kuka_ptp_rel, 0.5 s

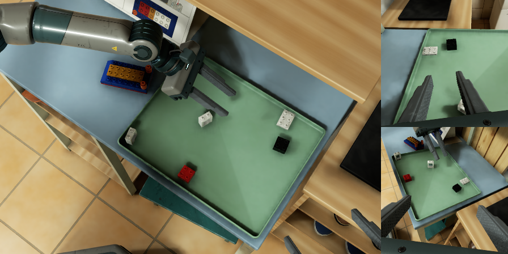R joints 27 66 5 119 -76 83 -20, 529 -356 244, 41 64 -65, 84 -54 0, 128. L joints 86 31 -95 92 -77 37 -23, 697 -28 89, 19 -72 -67, -96 -27 1, 45. Torso joints 668. Camera 293 -239 1140, 27 22 -94, 59 -81 -2

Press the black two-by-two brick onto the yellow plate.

R: PTP_REL {A1 0.10, A2 0.01, A3 -0.08, A4 0.10, A5 -0.03, A6 -0.01, A7 0.12}
L: PTP_REL {A1 -1.79, A2 -13.76, A3 1.41, A4 -11.52, A5 -0.03, A6 0.52, A7 -0.83}
